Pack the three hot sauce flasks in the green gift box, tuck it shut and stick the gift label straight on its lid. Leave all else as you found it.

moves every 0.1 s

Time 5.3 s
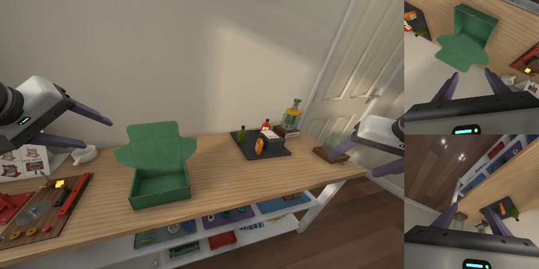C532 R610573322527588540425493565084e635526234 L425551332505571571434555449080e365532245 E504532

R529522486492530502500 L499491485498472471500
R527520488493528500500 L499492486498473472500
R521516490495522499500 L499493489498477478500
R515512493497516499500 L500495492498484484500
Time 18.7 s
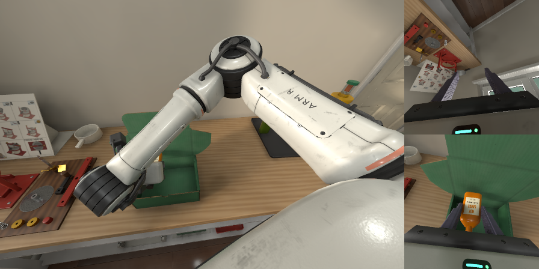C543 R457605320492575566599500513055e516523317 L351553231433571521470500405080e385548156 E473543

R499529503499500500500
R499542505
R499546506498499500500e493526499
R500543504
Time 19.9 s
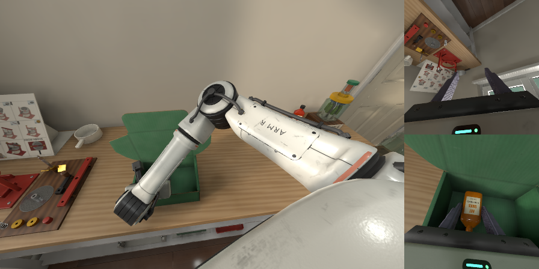C543 R456635322492576564599500513060e511542316 L351553231433571521470500405080e385548156 E473543

hold
hold
R501485493
R502468485
R503454478e500470499
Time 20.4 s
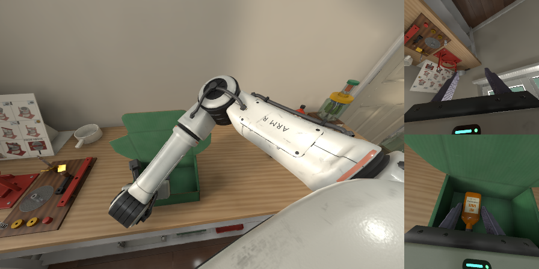C543 R457629319492576564599500513060e511538316 L351553231433571521470500405080e385548156 E473543

R504447474499499499520e500466497
R510444475496496495500e509464501
R518446479491492490500e521464506
R526456488485485484500
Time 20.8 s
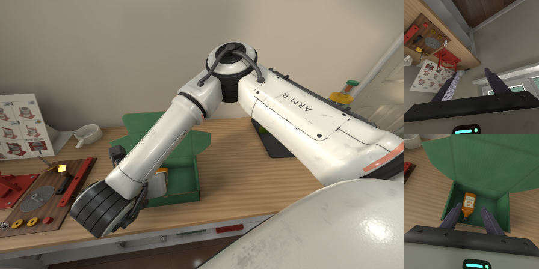C543 R461606308493581558598494520066e516523317 L351554231433571521470500405080e385548156 E473543

R534468496480479480500
R539475502477476480500
R542479506477475481500
R549484514481474482500
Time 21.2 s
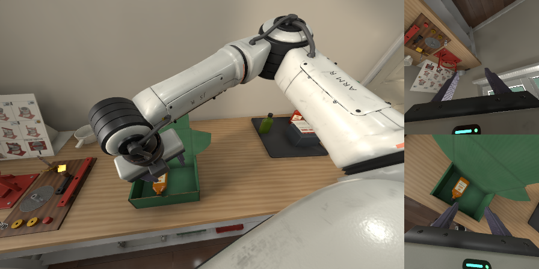C543 R477593308503595530581480555080e539516325 L351553231433571521470500405080e385548156 E473543

R556488522486474484500
R560493527490476486500
R560497531494478488500
R558499533496480488500
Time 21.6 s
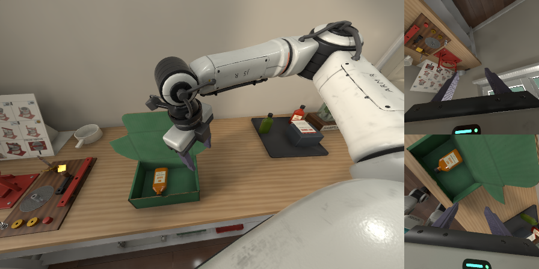C543 R502590320514597518551477583080e564519328 L351553231433571521470500405080e385548156 E473543

R557500535498481489500
R557502536499481490500
R558503536500482490500e546507485
R557504536501483489500e544506483
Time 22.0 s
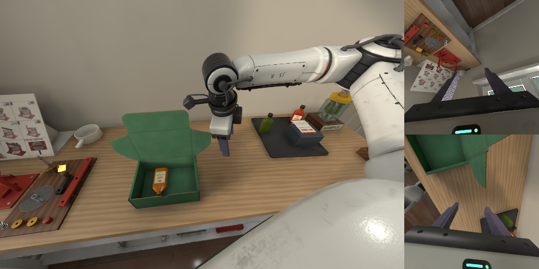C543 R527590335523595520522474594080e586523323 L351553231433571521470500405080e385548156 E473543

R556504537502483489500
R556504538502483490500
R556504538502484490500
R555505539502485489500
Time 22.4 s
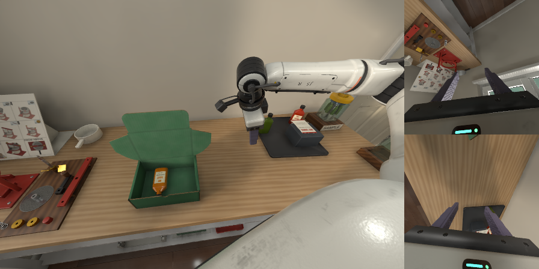C543 R551592351530591529494472596080e604529314 L351553231433571521470500405080e385548156 E473543

R555506539503485488500
R555506539503485488500
R555505539503486488500
R555505540502486488500
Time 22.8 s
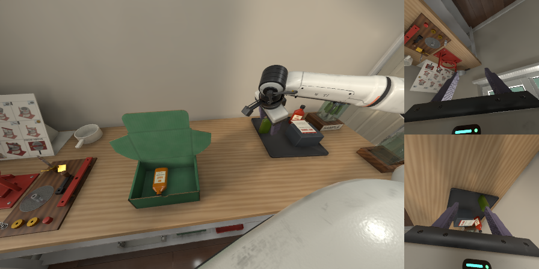C543 R575595367538584539469472591080e615535304 L351553231433571521470500405080e385548156 E473543

R555505540502486488500
R556505540502486487500
R556505539502487487500
R555505539502487487500
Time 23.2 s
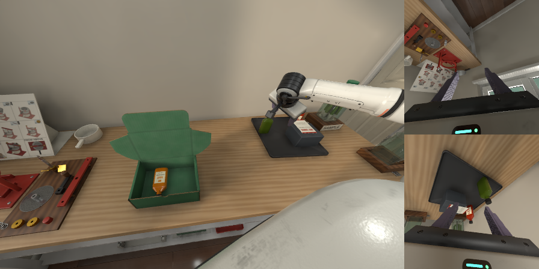C543 R599597384544576548447479582080e621539297 L351553231433571521470500405080e385548156 E473543

R554505540502487486500
R554505539501488485500
R553504538501489486500
R546503534501490488500
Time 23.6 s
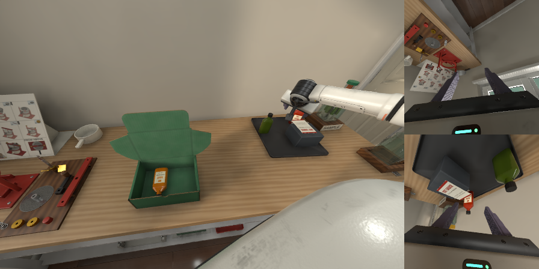C543 R623600400549567556430491571080e622540295 L351553231433571521470500405080e385548156 E473543

R538503529501491489500
R526501521501494492500
R515500514500496495500e497497506
R505499508e498497504
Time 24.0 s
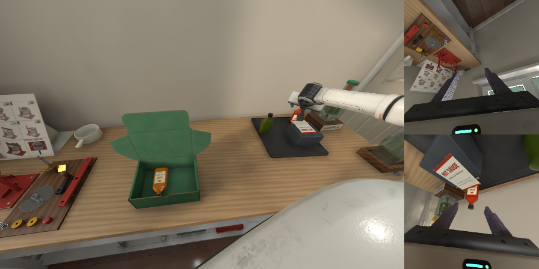C543 R636601408551561560424500565080e620540298 L351554231433571521470500405080e385548156 E473543

R501500503e500499502
R499500501501500500500e501500500
Re501500500
hold
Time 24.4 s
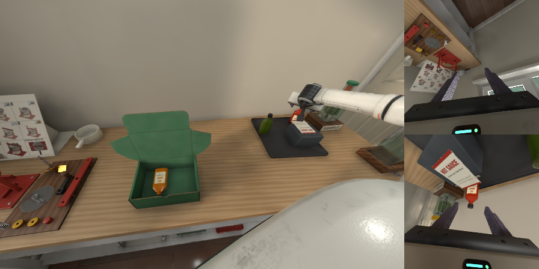C543 R636601409551560561423500564080e620540298 L351554231433571521470500405080e385548156 E473543

hold
R505509505
R509519511
R513527516
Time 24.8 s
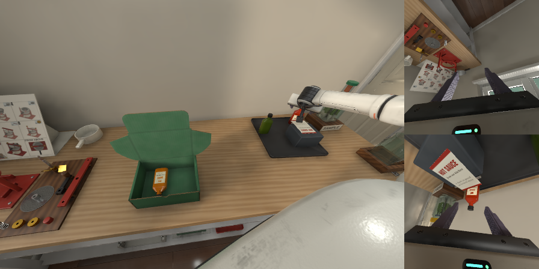C543 R638605412551560561423500564080e618540301 L351554231433571521470500405080e385548156 E473543

R514530517
R514528517
R513524516
R510518512
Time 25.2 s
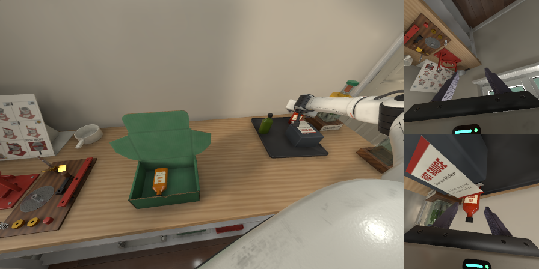C543 R644617419551560561423500564080e610544310 L351554231433571521470500405080e385548156 E473543

R507512509500500500460
R504506505500500500460
R502503502500500500460
R501501501500500500460
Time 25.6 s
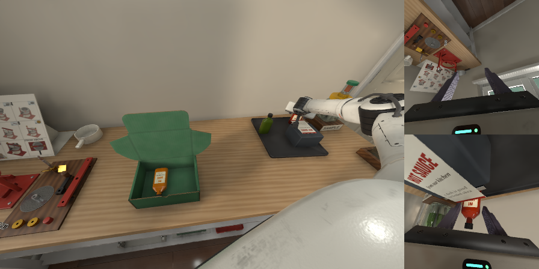C543 R646620421551560561423500564056e606546313 L351554231433571521470500405080e385548156 E473543

R499501500500500500460
R499501500500500500490
R500501500500500500490
R500501500500500500490
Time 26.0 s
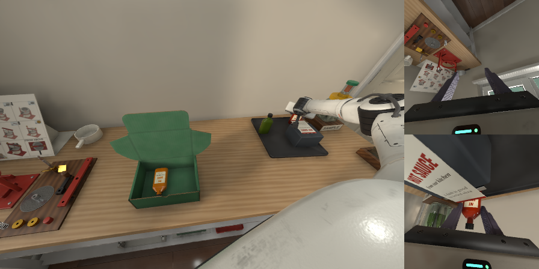C543 R646620422551560561423500564055e606546313 L351554231433571521470500405080e385548156 E473543

hold
hold
hold
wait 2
R500485501
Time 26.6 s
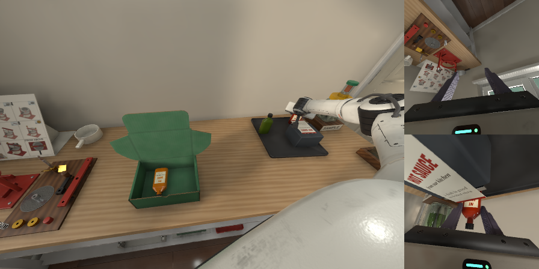C543 R646620421551560561423500564055e606546313 L351554231433571521470500405080e385548156 E473543

R500467501
R500449500
R499439499
R497437496500500500500
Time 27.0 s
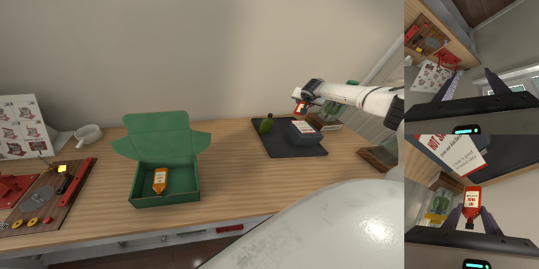C543 R645598421551561561423500564055e612540308 L351554231433571521470500405080e385548156 E473543

R491442489499501501500
R478457475499502503500
R466474462498503504500
R460489455497504504500
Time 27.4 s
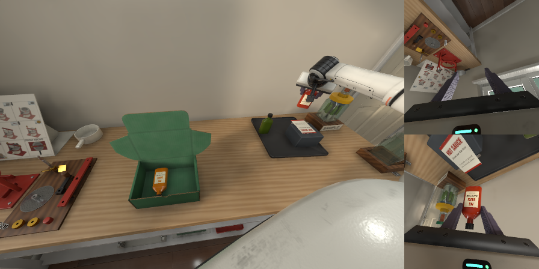C543 R635582409550565558425498567055e620538298 L351554231433571521470500405080e385548156 E473543

R458499452496504505500
R457504451496504505500
R457505451496505505500
R456505451496505505500
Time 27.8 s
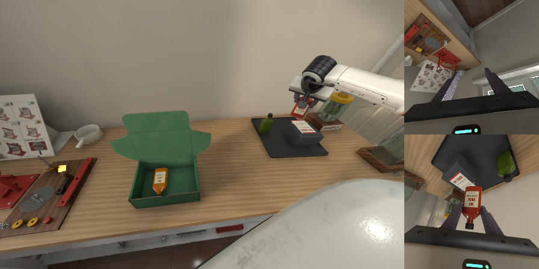C543 R616583387549571551430497571055e624540291 L351554231433571521470500405080e385548156 E473543

R456505451496504506500
R456505451496505506500
R454504453496505505500
R451505456496505505500
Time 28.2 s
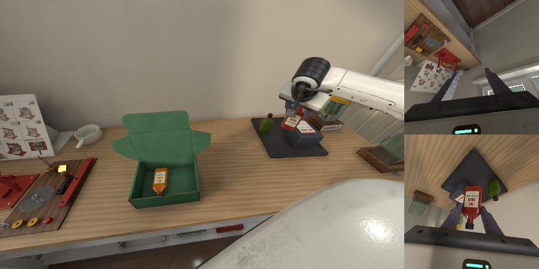C543 R597584367546577544434496575055e625540290 L351554231433571521470500405080e385548156 E473543

R449505458496506506500
R447506460498508508500
R445506463500509509500e480485528 Le499500500
R443508466501511510500
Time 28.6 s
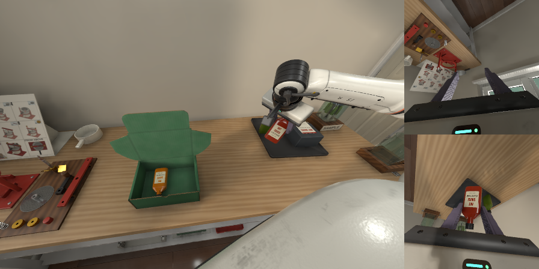C543 R575586351541582539444490582055e619536299 L351554231433571521470500405080e385548156 E473543

R441507467503514512500
R440509467505516513500
R440509470506518514500
R439510472508520516500e456485533
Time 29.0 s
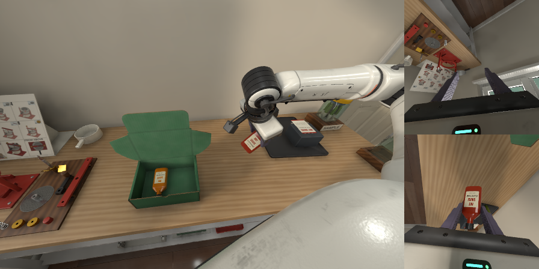C543 R549589338534586537469473591055e604529314 L351554231433571521470500405080e385548156 E473543

R438511474509522518500e450482529
R439512474510525520500e447484525
R439513476511527522500e445492522
R441513478511528523500e444499518
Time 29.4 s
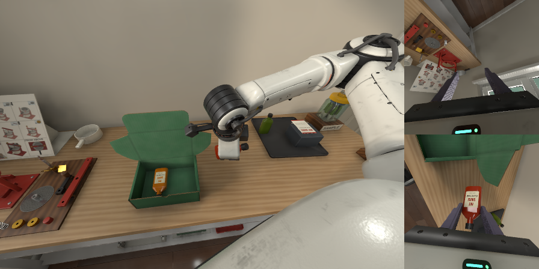C543 R524594327523588541513455588055e581523325 L351554231433571521470500405080e385548156 E473543

R443512481511529524500e445503514
R446512483511529525500e447502509
R449512486510528525500e449497503
R452512488509528525500e453502501
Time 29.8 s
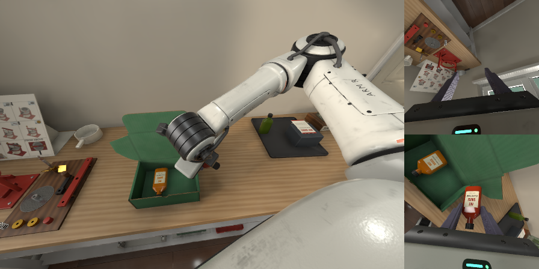C543 R501599321510587548563457564055e558523329 L351554231433571521470500405080e385548156 E473543

R455511490508528526500e459510500
R457510492507527527500e463515498
R459509494507525526500
R466508493505522523500e470511495
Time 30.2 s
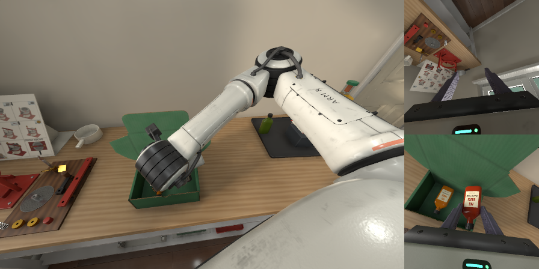C543 R483603317498583556594483529055e540528328 L351554231433571521470500405080e385548156 E473543

R475506492504517519500e474500493
R483504495503512514500e483497495
R489502499501507509500
R495501501500504504500
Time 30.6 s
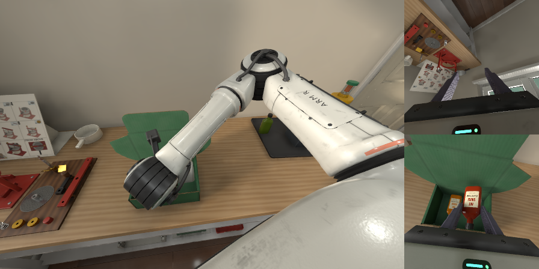C543 R476605316492580559599500513055e533529327 L351554231433571521470500405080e385548156 E473543

hold
hold
R500499499
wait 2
R500513502
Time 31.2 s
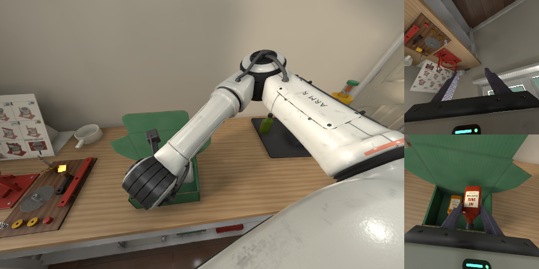C543 R476605316493580559599500512055e532529326 L351554231433571521470500405080e385548156 E473543

R500529504
R500541505
R499545505
R500543503
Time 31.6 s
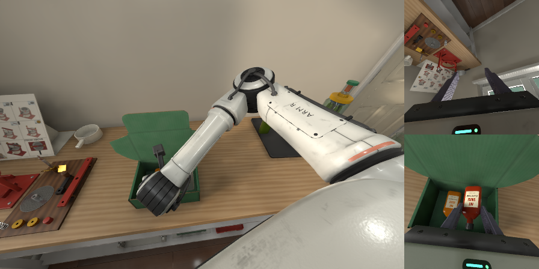C543 R476621318493580559599500512055e531539327 L351554231433571521470500405080e385548156 E473543

R500536502e494519497
R500528501
R500521500500499500510
R501511500500500500504
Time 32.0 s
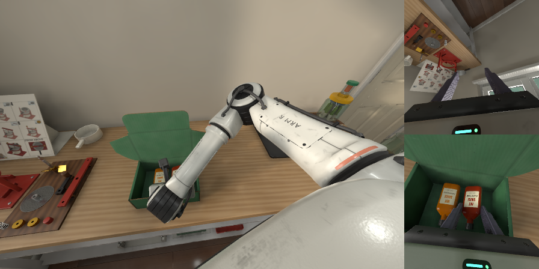C543 R476634319492580560599500513055e529547326 L351554231433571521470500405080e385548156 E473543

R500504499
hold
hold
hold
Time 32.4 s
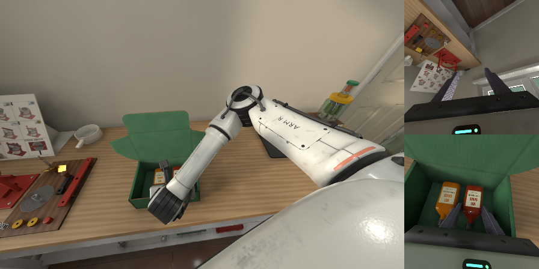C543 R476635319493580559599500512059e529547325 L351554231433571521470500405080e385548156 E473543

hold
hold
hold
R501486493
R502470486
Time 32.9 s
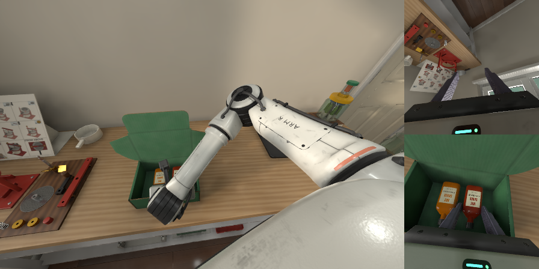C543 R476633317493580559599500512059e529546325 L351554231433571521470500405080e385548156 E473543

R503456479
R504448475499500500500e494473498 Le500500500
R507445474495499499500e499463498
R511446476490499498525e513454501
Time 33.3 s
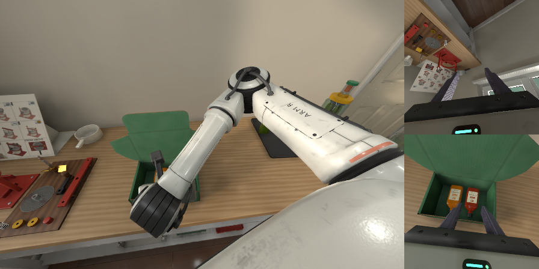C543 R478612307492582557599500513059e528535325 L351554231433571521470500405080e385548156 E473543

R520451482479498497500
R528456489470497496500
R539465503472498497500
R547477517480499498500
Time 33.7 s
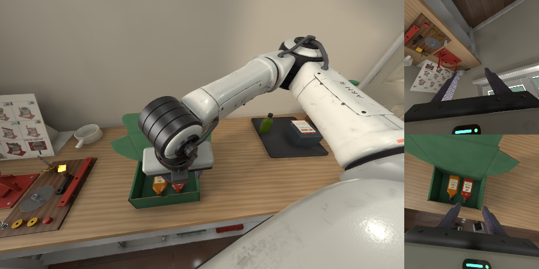C543 R490592303494597525599501517078e555524329 L351554231433571521470500405080e385548156 E473543

R550488528490500498500
R551496535
R551501540503502499500
R550503542507503499500e559510476
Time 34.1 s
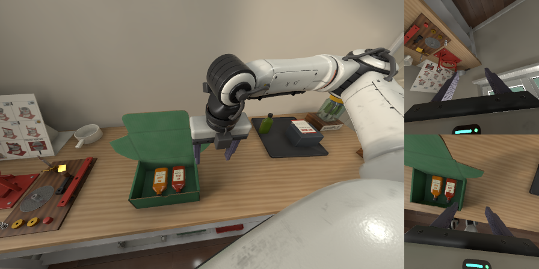C543 R511589318496598518599502516084e587529324 L351554231433571521470500405080e385548156 E473543

R549505542509502499500e555508471
R548506543510502499500
R549507543511503500500
R549508543511503500500
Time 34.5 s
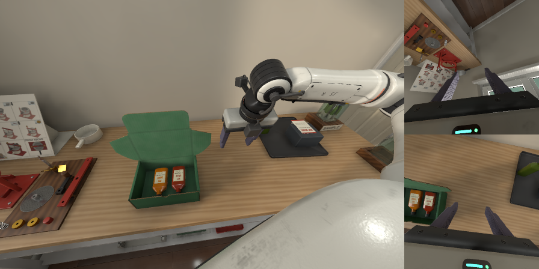C543 R532592336496595531599500513084e610534310 L351554231433571521470500405080e385548156 E473543

R550508542512503500500
R550508541513503500500
R550508540513503500500
R550508541513503501500
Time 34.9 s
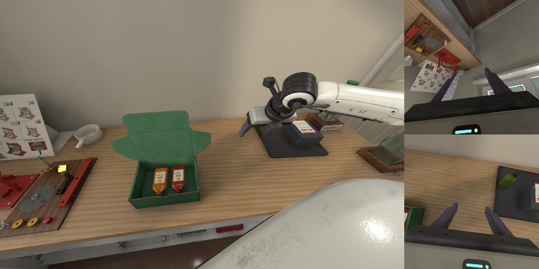C543 R554596354497588548600498508084e624539291 L351554231433571521470500405080e385548156 E473543

R549508542513503501500
R549508542513502501500e513505469 Le500500501
R548508542513502501500
R546507541513502501500
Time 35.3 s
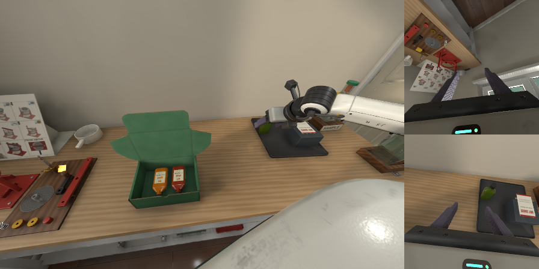C543 R575599372498577563600499505084e630541277 L351554231433571521470500405080e385548156 E473543

R540506536511502501500
R533504530509502501500
R523504520507501501500
R513502512505501501500
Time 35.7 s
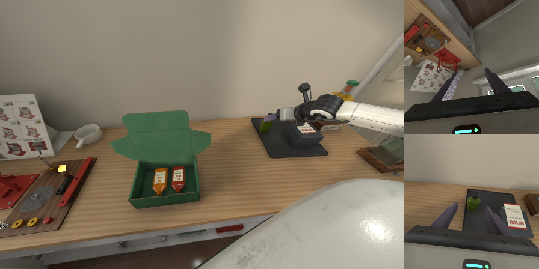C543 R590601385498568573600500503084e631540274 L351554231433571521470500405080e385548156 E473543

R506500506
R501500502
hold
hold
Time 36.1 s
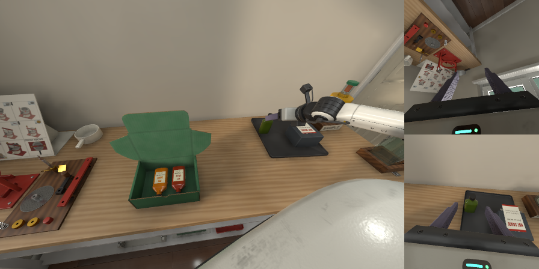C543 R592602386499567574600500502084e631541274 L351554231433571521470500405080e385548156 E473543

hold
R499512506
R500524513
R500533518
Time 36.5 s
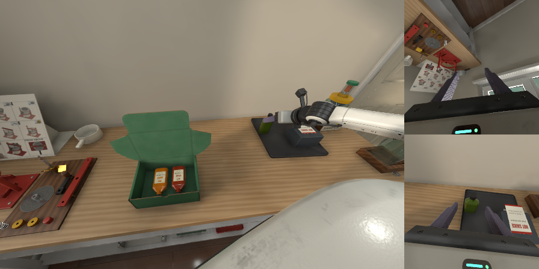C543 R592608390499567574600500502084e630541277 L351554231433571521470500405080e385548156 E473543

R500537520
R500536520
R500530519
R500522515
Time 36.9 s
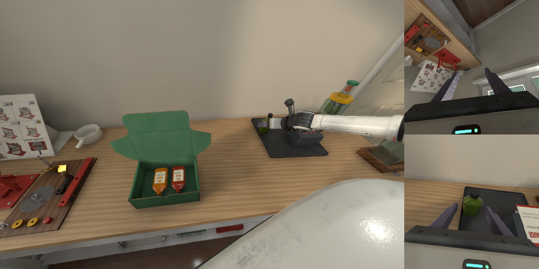C543 R592623399499567574600500502084e625541290 L351554231433571521470500405080e385548156 E473543

R500516511500500500460
R500509507500500500460
R500504503500500500460
hold
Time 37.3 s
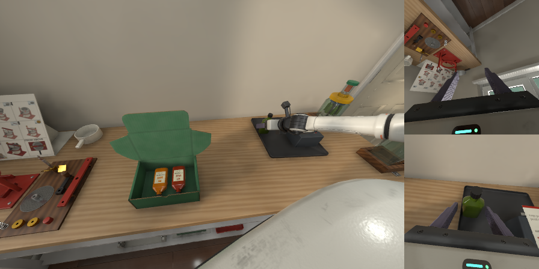C543 R591626401498567574600500502078e622542294 L351554231433571521470500405080e385548156 E473543

hold
R500499500500500500460
R500499500500500500490
R500499500500500500490
R500499500500500500490
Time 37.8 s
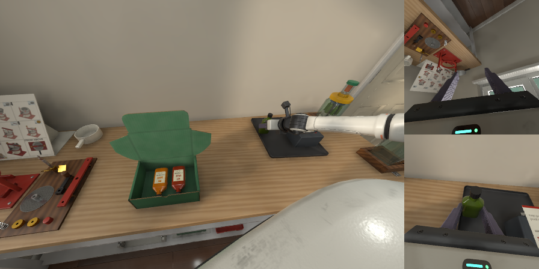C543 R591626401498567574600500502055e623542294 L351554231433571521470500405080e385548156 E473543

hold
hold
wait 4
R500482500
R500464500
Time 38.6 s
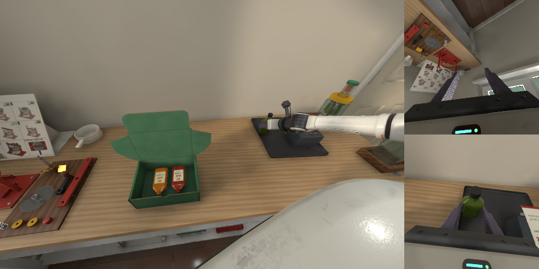C543 R592624401499567574600500502055e623542293 L351554231433571521470500405080e385548156 E473543

R500447500
R499438499
R495436494499499498500e507501484
R489442486498497496500e504502488
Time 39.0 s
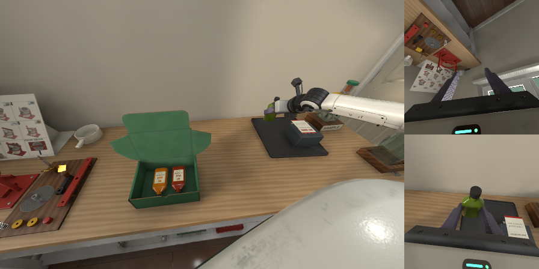C543 R591599400499568573600499502055e627541285 L351553231433571521470500405080e385548156 E473543

R477459471495493494500e504503490
R467477456493490491500
R461491448491488489500
R460499447491487489500
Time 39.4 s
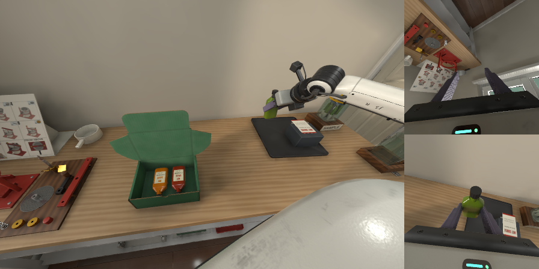C543 R578587383498575566598488516055e629541282 L351554231433571521470500405080e385548156 E473543

R459503446490487490500
R459504448490487491500
R455504462491487491500
R451504476491487492500
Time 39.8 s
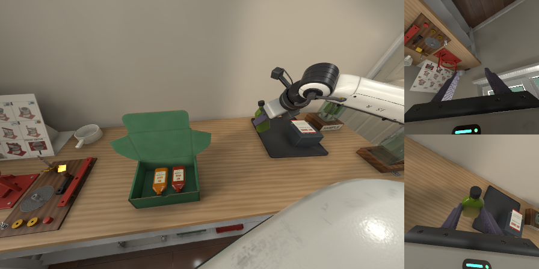C543 R560588362498583555590477537055e626540287 L351554231433571521470500405080e385548156 E473543

R447504474491484491500
R446504465492481490500e469488542
R446504460494477488500e465485542
R447504461495473487500e457486542
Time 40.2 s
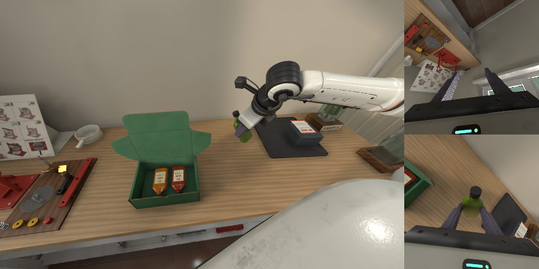C543 R537590348498589545572470563055e613535307 L351554231433571521470500405080e385548156 E473543

R447506465497469486500e451488540
R447507468498466485500e446486537
R450508472500465485500
R454508476502464485500
